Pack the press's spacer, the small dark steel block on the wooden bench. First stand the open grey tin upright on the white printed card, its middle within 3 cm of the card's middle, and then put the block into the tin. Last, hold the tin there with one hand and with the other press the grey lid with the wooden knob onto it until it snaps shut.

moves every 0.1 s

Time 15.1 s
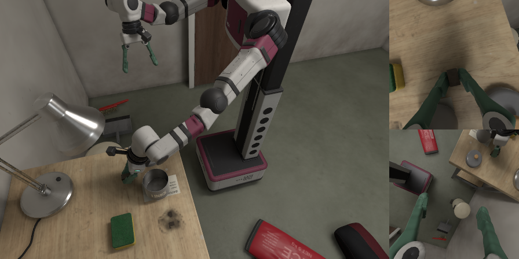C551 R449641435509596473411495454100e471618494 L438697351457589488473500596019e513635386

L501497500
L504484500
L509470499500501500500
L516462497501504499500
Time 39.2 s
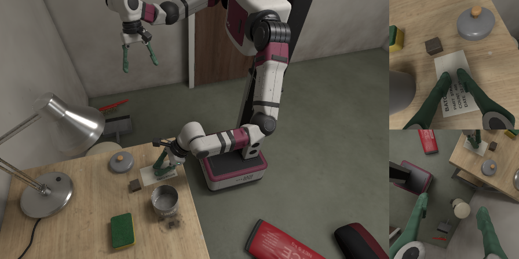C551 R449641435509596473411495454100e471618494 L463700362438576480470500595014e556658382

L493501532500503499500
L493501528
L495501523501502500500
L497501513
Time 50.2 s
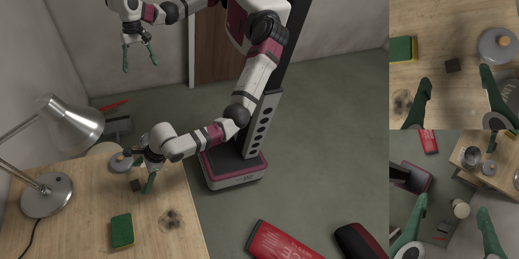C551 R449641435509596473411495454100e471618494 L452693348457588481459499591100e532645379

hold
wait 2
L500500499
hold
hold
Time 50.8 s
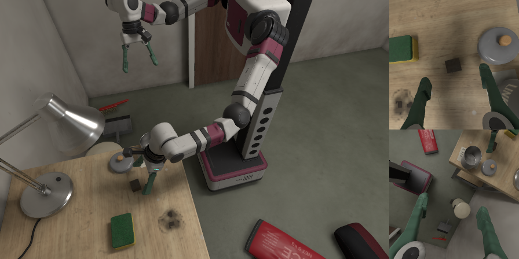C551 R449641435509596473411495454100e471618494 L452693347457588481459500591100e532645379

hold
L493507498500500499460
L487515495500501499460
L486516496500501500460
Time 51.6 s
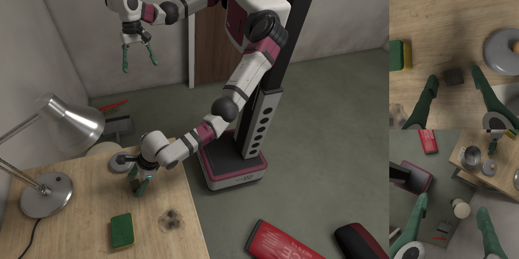C551 R449641435509596473411495454100e471618494 L446700345458589481460500592065e523642382

hold
hold
L499500500
hold
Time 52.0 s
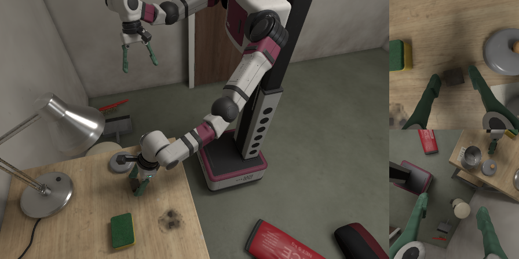C551 R449641435509596473411495454100e471618494 L446700345458589481460500592058e523642382

hold
hold
hold
L500500500500501500460
L500500500500501500460
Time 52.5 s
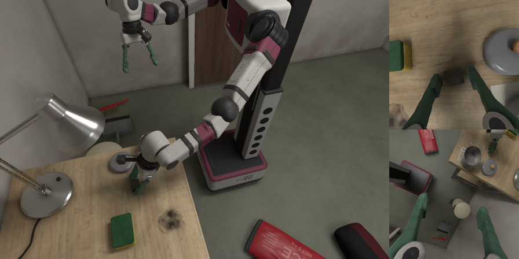C551 R449641435509596473411495454100e471618494 L446700345457589482461500592050e522642382

L500499500500500500460
L501499501500499500460
L501500500500500500463
L500500500
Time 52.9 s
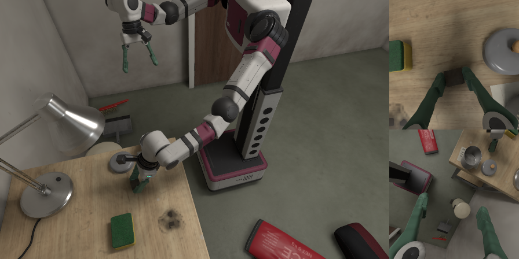C551 R449641435509596473411495454100e471618494 L446700345457589482461500592035e523642382

hold
hold
hold
hold
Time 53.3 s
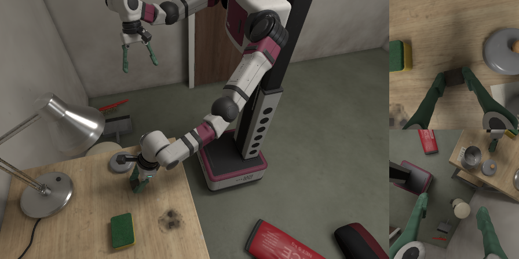C551 R449641435509596473411495454100e471618494 L446700345457589482461500592035e522642382

L503485504500501499500
L506471509501504498500
L507467515502509497500
L507467521502514495500
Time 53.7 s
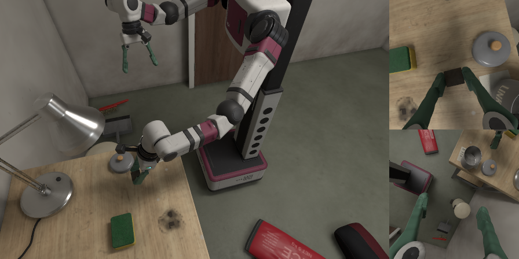C551 R449641435509596473411495454100e471618494 L448689350459590487470500595035e526642380

L507470524502516493500
L506474524502516493500
L505478524501516493500
L505481524501516493500
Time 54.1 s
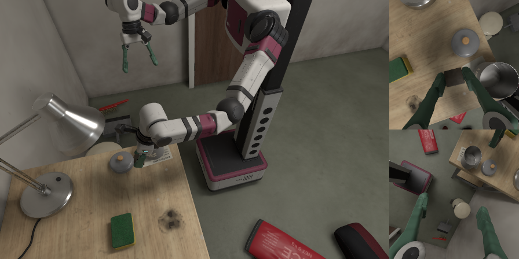C551 R449641435509596473411495454100e471618494 L451678360467594497494501600035e526639378

L506484524501516493500
L507487524500516493500
L507491524499516493500
L506495524499516493500
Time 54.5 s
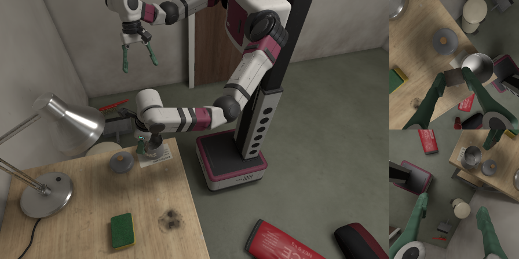C551 R449641435509596473411495454100e471618494 L454674371477597503518501598035e523638380

L506499524499516493500
L506503523499516493500
L506505521498515494500
L506506518498513495500
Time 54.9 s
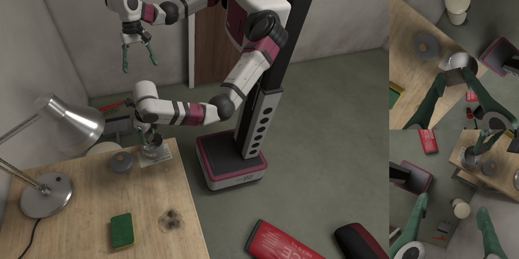C551 R449641435509596473411495454100e471618494 L456676380488599505541501591035e519640384

L505507514499510495500
L503506511499507497500
L501502506499504499500
L501500502
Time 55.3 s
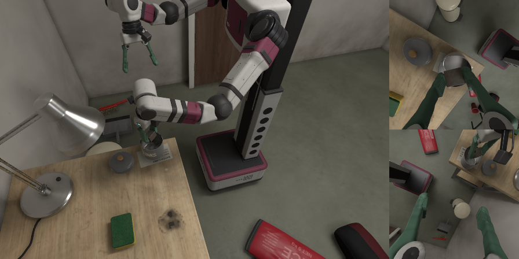C551 R449641435509596473411495454100e471618494 L457678384492600504549500587035e518643386

hold
hold
L500511500500500499500
L500524500
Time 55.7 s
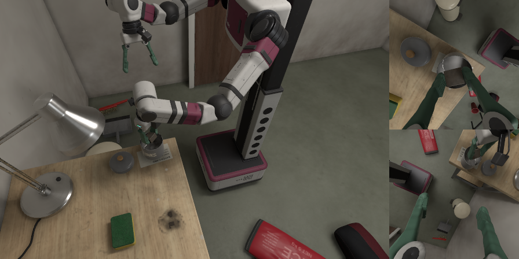C551 R449641435509596473411495454100e471618494 L457682384493600504549499587035e518643387

L500529500
L500529500
L501525500
L501520500
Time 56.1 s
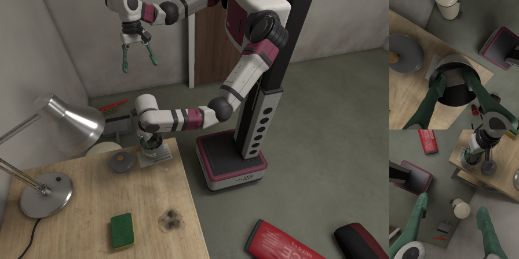C551 R449641435509596473411495454100e471618494 L457694384493600504549499587035e520648389

L501514501
L501510501
L500505500
L500501500
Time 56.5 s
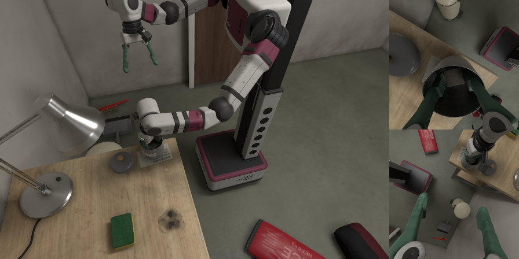C551 R449641435509596473411495454100e471618494 L457697384492600504549500587035e520650391

hold
hold
L500502500500500500510
L500502500500500500506
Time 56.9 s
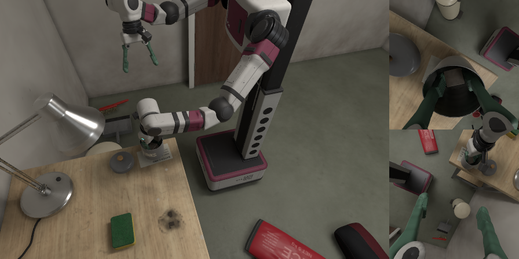C551 R449641435509596473411495454100e471618494 L458697384492600504549500587035e520650391

hold
hold
hold
hold
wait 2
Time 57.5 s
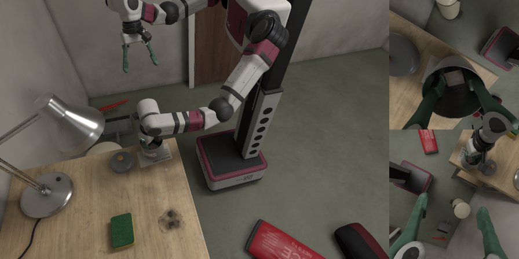C551 R449641435509596473411495454100e471618494 L458698384493600504549500587040e521650391

L500482500
L499464500
L496452500501499502500
L493448500502497503500
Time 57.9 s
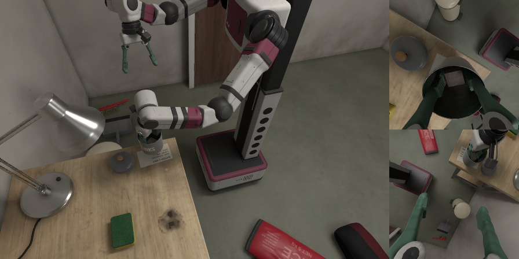C551 R449642434509596473411495454100e471618494 L457685384491599505548500587040e519646388

L486447499503495506500
L481448498504494509500
L479448498505494509500
L480448498505493508500
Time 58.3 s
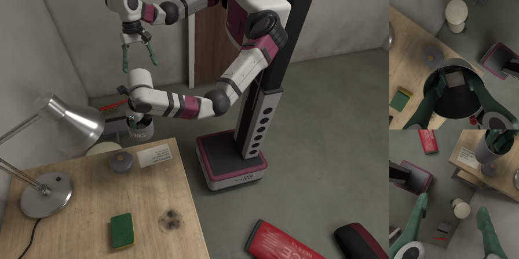C551 R449641435509596473411495454100e471618494 L449662383480597510541499591040e514633384

L482448499505493508500
L483448501504493508500
L485447501504493508500
L486447502504494508500
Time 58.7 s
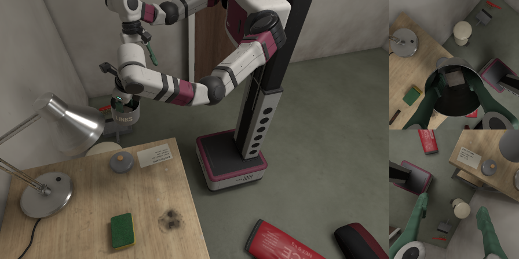C551 R449641435509596473411495454100e471618494 L441639383467593514531497595041e509619383

L488451502503494507500
L490457503503494506500
L492465502503496504500
L494475501502497503500
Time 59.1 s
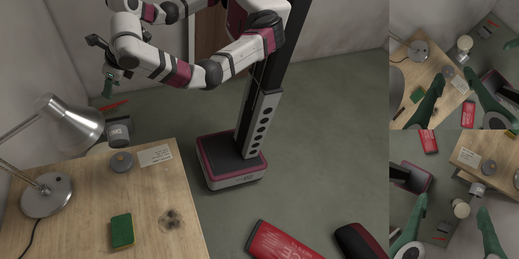C551 R449641435509596473411495454100e471618494 L436620383458589516523494597041e506607384

L497486501
hold
hold
hold
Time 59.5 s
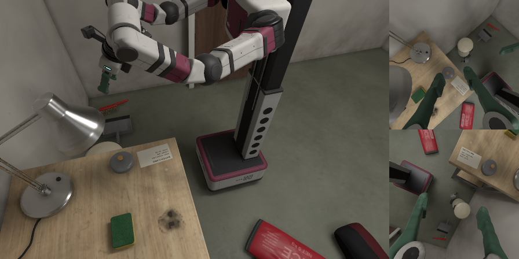C551 R449641435509596473411495454100e471618494 L436616384456589515522494597041e506604385

hold
hold
R500501500 L500502500
R500505500e500505500 L500505500e501506499
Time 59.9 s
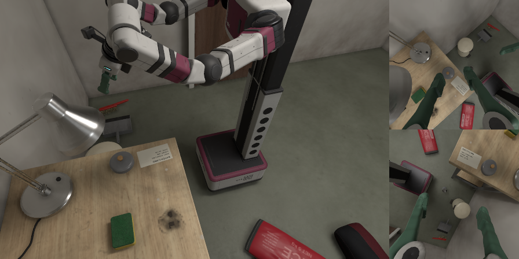C551 R449642435509596473411495454100e471618494 L436616384456589515522494597041e506604385

R501509500e500510500 L500508500e500510500
R500512500e500513500 L500512500e500513500
R499515500e500515500 L500515500e500516500
R500519500e500519500 L500519500e500520499
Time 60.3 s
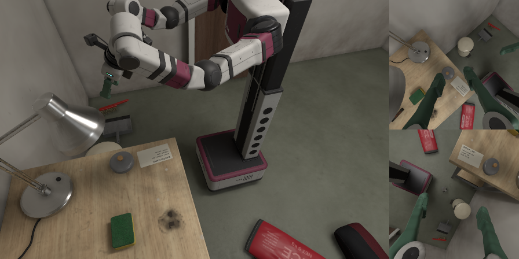C551 R449647435509596473411495454100e471624494 L436622384456589515522494597041e506610385

R500523500e500523500 L500523500e501523499
R500526500e501525500 L500526500e501526499
R500525500e501525500 L500525501e501526499
R500523500e500523500 L500523501e501523499
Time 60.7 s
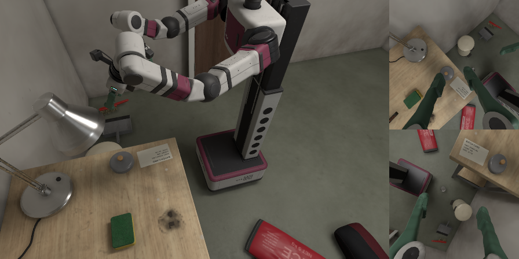C551 R449658435509596473411495454100e472635494 L436633384456589515522494597041e506621384

R500519501e500520500 L500519500e500520500
R501519501e500520500 L501519500e500520500
R501520500e500521500 L501521500e501522499
R500520500e500520500 L500520500e500521500
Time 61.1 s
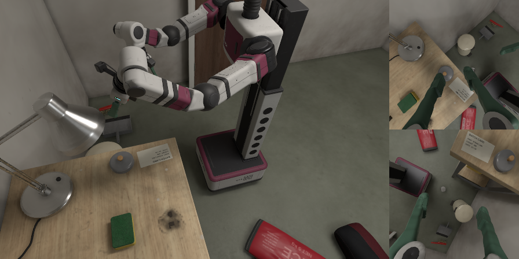C551 R449668435509596473411495454100e472644494 L436643384456589515522494597041e506630384

R500520500e500520500 L500520500e500521500
R500521500e500521500 L500521501e500522500
R500522500e500522500 L500521501e500522500
R500520501e500521500 L500520500e500521500
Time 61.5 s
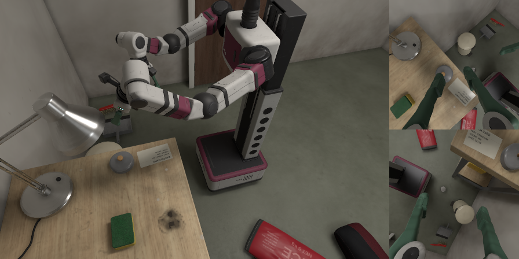C551 R449677435509596473411495454100e472654494 L436652384456589515522494597041e506640384

R500520501e500521500 L500520500e500521500
R500521500e500521500 L500521500e501522499
R500521500e500520500 L500520500e501521499
R500519500e500519500 L500519500e501520499
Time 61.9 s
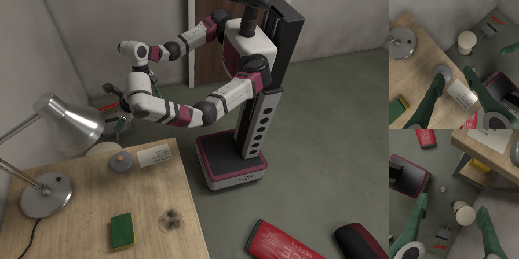C551 R449687435509596473411495454100e472663494 L436661384456589515522494597041e506649384

R500518500e500519500 L501518500e500520500
R501519500e500520500 L501520500e500521500
R500520500e500521500 L500521500e500521500
R500520500e500521500 L500520500e500521500
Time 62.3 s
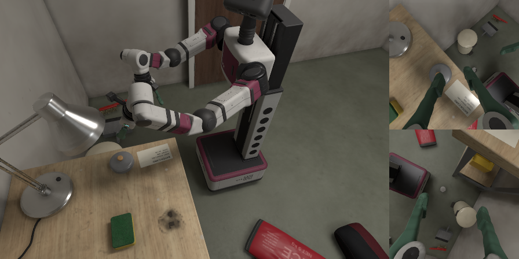C551 R449695435509596473411495454100e472672494 L436670384456589515522494597041e506658384

R500522500e500522500 L500521501e500522500
R500522501e500522500 L500522501e500523500
R500521500e500522500 L500521500e500522500
R500521500e500522500 L500521500e500522500
